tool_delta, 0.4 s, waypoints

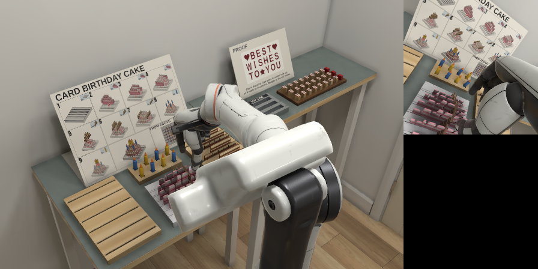R -35 827 942, -2 100 -1, -44 0 90, 38, tips 21 25 177, 21 108 178, 9 62 105, -14 56 92, -30 54 83. Base. Camera 973, 0 62 78, 100 0 0

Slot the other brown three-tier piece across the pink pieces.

R446551495499499557502t500499500i500501500m500500500r500501502l500500500 B500500500
